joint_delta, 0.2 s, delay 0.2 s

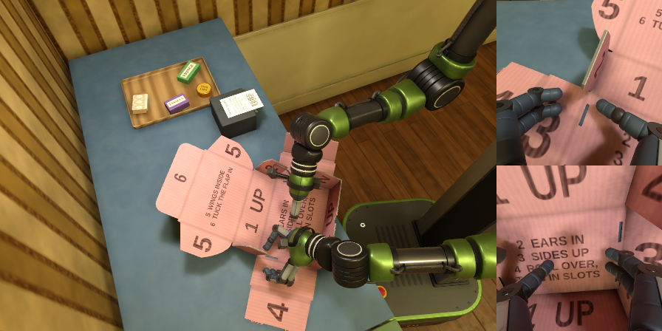R joints -20 4 94 32 -73 126, 486 -18 32, -1 0 -100, -32 -95 0, 76, tips 0 -47 145, 12 46 147, -12 46 147. L joints -4 -5 88 53 -46 51, 587 128 15, 74 2 -67, 2 -100 0, 44, tips 0 31 129, 12 -30 131, -12 -30 130. Torso joints 639. Base. Camera 624 395 921, -1 -52 -86, -100 8 -3

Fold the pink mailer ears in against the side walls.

R501500464508530479499t500500500i500500500m500499500 L501502494504501497501t500500500i500500500m500497501 B500500500
